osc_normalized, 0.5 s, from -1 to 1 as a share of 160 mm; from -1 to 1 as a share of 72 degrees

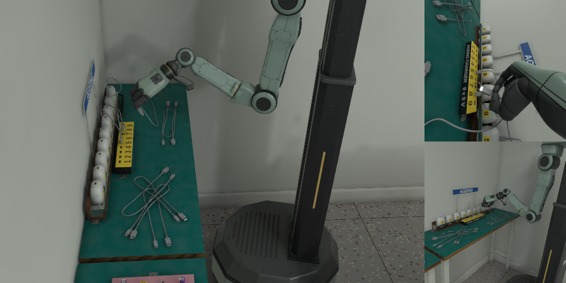R 607 106 130, 63 -2 -78, 29 93 21, 0, tips 23 47 129, 26 63 131, 8 54 76, -14 51 68. Base. Camera 91 1732 1114, 11 -82 -56, -99 -16 4

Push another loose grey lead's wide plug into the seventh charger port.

[0.103, 0.248, 0.192, -0.125, -0.362, 0.223, 1.00, 0.000, 0.000, 0.000, 0.000, 0.000, 0.000, 0.000, 0.000, 0.000, 0.000, 0.000, 0.000, 0.000, 0.000, 0.000]
